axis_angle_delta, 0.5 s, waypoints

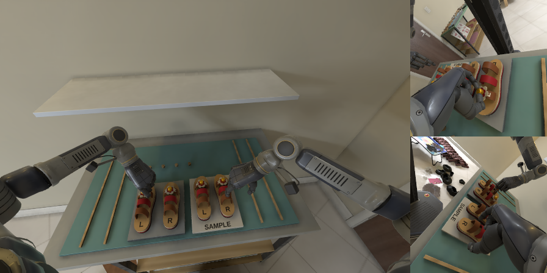R 400 -100 138, 0 0 -100, -17 99 0, 43, tips 15 7 125, 15 87 125, 7 43 74, -10 40 66, -22 39 59. L 414 255 88, 0 0 -100, 63 77 0, 3, tips 18 -34 106, 19 -60 108, 6 -44 65, -10 -41 58, -22 -41 52. Base. Camera 118 4 669, 73 4 -68, 5 -100 0

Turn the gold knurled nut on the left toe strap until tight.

right position: 0.0 0.0 0.0; rotation: -0.39 -0.86 0.33 0.4; gripper: 4.4; thumb: 0.0 -0.1 0.0; middle: 0.0 0.0 0.0; ring: 0.0 0.0 0.0; little: 0.0 0.0 0.0
left position: -0.1 0.1 0.0; rotation: 0.00 0.01 -1.00 6.0; gripper: 0.6; thumb: 0.0 0.2 0.0; index: 0.0 -0.2 0.0; middle: 0.0 0.0 0.2; ring: 0.0 0.1 0.2; little: 0.0 0.1 0.2
base: 0.0 0.0 0.0
